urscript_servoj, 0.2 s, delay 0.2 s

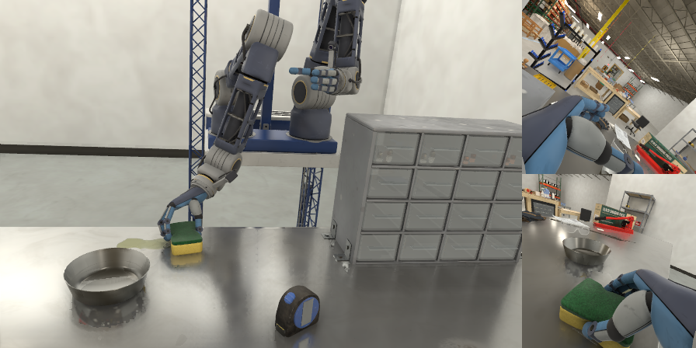R joints -12 58 -21 122 31 -44 61, 712 -272 22, 59 3 -81, 24 -96 14, 50, tips 14 7 105, 18 69 105, 3 69 105, -11 66 103. L joints 22 15 24 142 -38 -70 102, 641 -14 381, 28 -96 7, -96 -28 1, 81, tips 13 10 103, 18 -89 104, 3 -89 105, -11 -90 102. Torso joints 633. Camera 1510 -231 437, -94 15 -31, 13 99 7
servoj([-0.2061, 1.0081, -0.3711, 2.1361, 0.5432, -0.7618, 1.0689]) # right
rq_move(98) # right
set_thumb([0.014, 0.007, 0.105]) # right
set_index([0.018, 0.069, 0.105]) # right
set_middle([0.003, 0.069, 0.105]) # right
set_ring([-0.011, 0.066, 0.103]) # right
servoj([0.3791, 0.2577, 0.4175, 2.4864, -0.6571, -1.2261, 1.7861]) # left
rq_move(0) # left
set_thumb([0.013, 0.010, 0.103]) # left
set_index([0.018, -0.089, 0.104]) # left
set_middle([0.003, -0.089, 0.105]) # left
set_ring([-0.011, -0.090, 0.102]) # left
set_torso([0.633])

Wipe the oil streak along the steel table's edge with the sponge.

servoj([-0.1119, 1.0137, -0.3760, 2.1141, 0.4376, -0.7680, 1.0886]) # right
rq_move(145) # right
set_thumb([0.013, 0.012, 0.104]) # right
set_index([0.017, 0.068, 0.105]) # right
set_middle([0.003, 0.068, 0.105]) # right
set_ring([-0.011, 0.064, 0.103]) # right
